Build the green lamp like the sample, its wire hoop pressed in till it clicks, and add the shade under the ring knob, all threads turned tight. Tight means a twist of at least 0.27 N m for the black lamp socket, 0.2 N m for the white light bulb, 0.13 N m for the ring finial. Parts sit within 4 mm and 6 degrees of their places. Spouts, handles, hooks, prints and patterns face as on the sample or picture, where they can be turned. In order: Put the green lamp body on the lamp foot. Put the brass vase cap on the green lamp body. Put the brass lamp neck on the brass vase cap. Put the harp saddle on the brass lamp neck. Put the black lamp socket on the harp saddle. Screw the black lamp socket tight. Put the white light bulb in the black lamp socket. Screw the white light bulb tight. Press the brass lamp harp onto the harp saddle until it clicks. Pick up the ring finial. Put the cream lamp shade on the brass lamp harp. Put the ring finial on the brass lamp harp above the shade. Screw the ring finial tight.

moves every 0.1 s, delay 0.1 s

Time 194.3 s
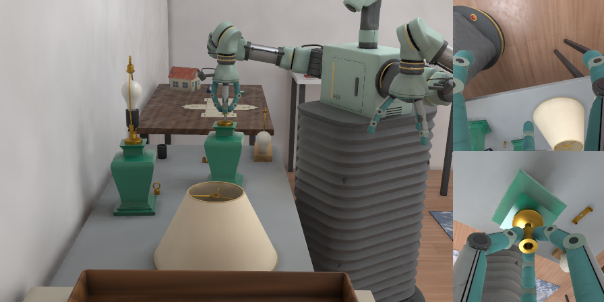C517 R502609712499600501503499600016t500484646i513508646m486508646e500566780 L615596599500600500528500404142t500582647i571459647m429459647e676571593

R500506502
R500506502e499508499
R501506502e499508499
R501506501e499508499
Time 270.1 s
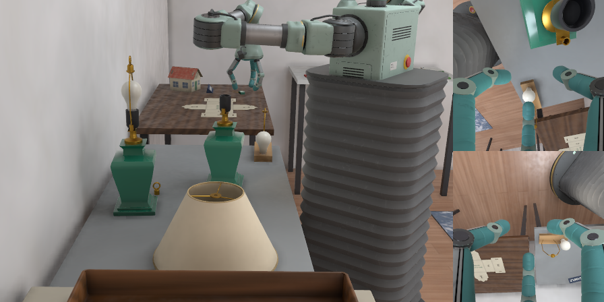C517 R625563831499600500444500417056t500464646i531518646m469518646e688532835 L522594730500600500401500484062t500544646i531482645m469482645e490541665

R526497507 L518547551500512500500e506525559
R514497503 L518548551501512500500
R506498500 L518548551501512500500
L518547550501512500500
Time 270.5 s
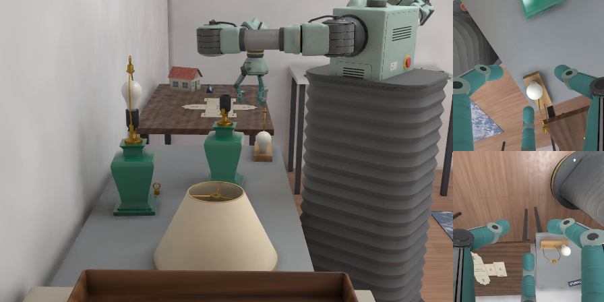C517 R634562834500600500444500417056t500464646i531518646m469518646e696536831 L528610747500600499400500498076t500546647i539478647m460477647e492549685

L518547550501512500500
L519547550501512500500
L519547550501511500500
L517543547501511500500
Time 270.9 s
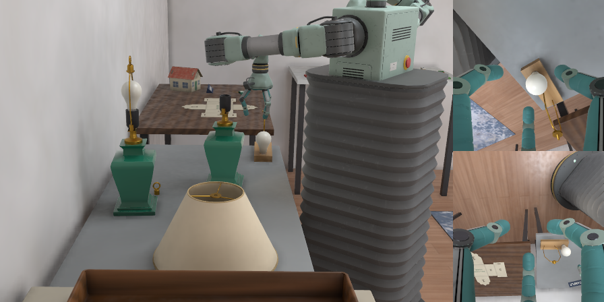C517 R634562834500600500444500417056t500464646i531518646m469518646e696536831 L534626764500600499401500512076t500546647i539477647m460477647e498559702

L515539542501509500500
L511529532501508500500
L508520521501505501500
L504510511
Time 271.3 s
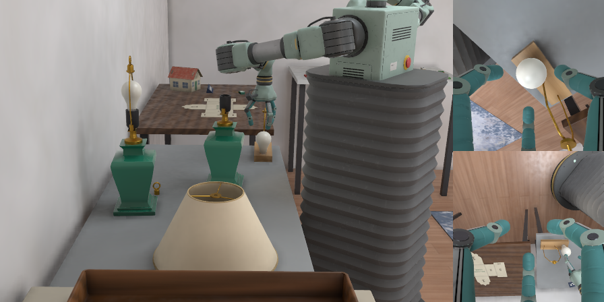C517 R634562834500600500444500417056t500464646i531518646m469518646e696536831 L539639778501600499402501522076t500546647i539477647m460477647e507567716

hold
hold
hold
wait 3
R500498497
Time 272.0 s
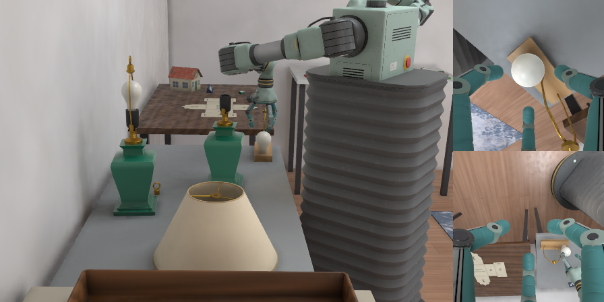C517 R634562834500600500444500417056t500464646i531518646m469518646e696536831 L540641780500600500403500523076t500546647i539477647m460477647e509569718

R500498496
hold
hold
hold
L500506498t500497500i498501500m502501500
